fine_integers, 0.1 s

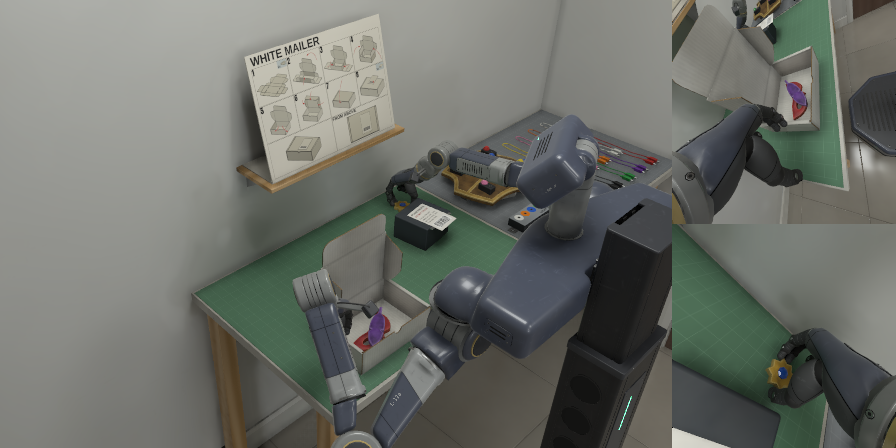R 701 -325 777, 1 0 -100, 99 16 1, 46, tips 15 12 124, 24 72 125, 6 74 125, -10 41 66, -21 39 59. L 330 287 889, -5 8 -100, -50 86 9, 74, tips 15 -2 124, 24 -91 125, 7 -91 125, -10 -41 66, -22 -39 60. Base. Camera -440 1017 1952, 59 -56 -58, -68 -73 1
70145,-32484,77657,20329,23823,88,4628,1455,1166,12421,2413,7216,12496,617,7372,12503,-1005,4064,6592,-2119,3900,5937,32998,28718,88942,8049,-30074,-1319,7356,1516,-234,12393,2376,-9091,12513,657,-9089,12467,-952,-4063,6561,-2160,-3878,5972,0,0,0

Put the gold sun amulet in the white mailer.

70183,-32465,77552,20321,23806,138,2667,1455,1766,12420,2413,6816,12496,618,7031,12502,-1010,4065,6540,-2161,3910,5876,33009,28704,88943,8048,-30073,-1322,7350,1522,-258,12395,2396,-9091,12494,660,-9100,12467,-954,-4070,6509,-2108,-3924,5952,6,-2,0
